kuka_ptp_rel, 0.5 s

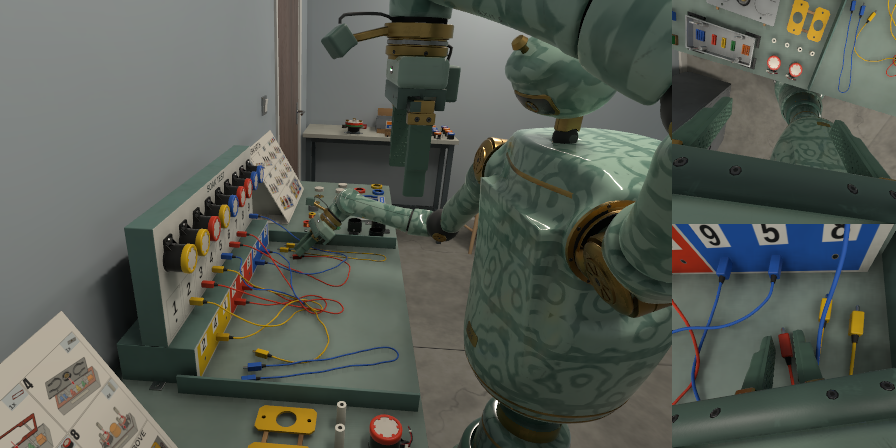R joints 12 39 16 81 80 -71 -16, 524 -519 30, 69 15 -71, 22 -98 0, 22. L joints 159 43 -112 102 -91 133 -173, 348 220 491, 0 0 -100, 0 -100 0, 110. Torso joints 360. Base. Camera 431 711 620, -1 -93 -38, -100 0 4

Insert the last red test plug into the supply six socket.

R: PTP_REL {A1 0.55, A2 -0.75, A3 -0.42, A4 -2.11, A5 -0.37, A6 1.40, A7 -2.23}
